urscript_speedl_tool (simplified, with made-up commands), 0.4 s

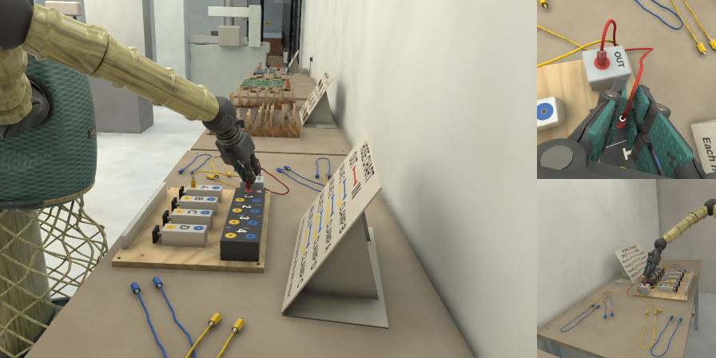R -39 383 1152, 32 79 52, 85 1 -53, 12. Base. Camera 501, 1 33 94, 100 -3 0

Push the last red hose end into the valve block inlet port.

speedl(in_tool([-0.019, -0.001, 0.031, 0.00, -0.06, 0.00]), a=5)
rq_move(239)
set_base([0.000, 0.000, 0.000])
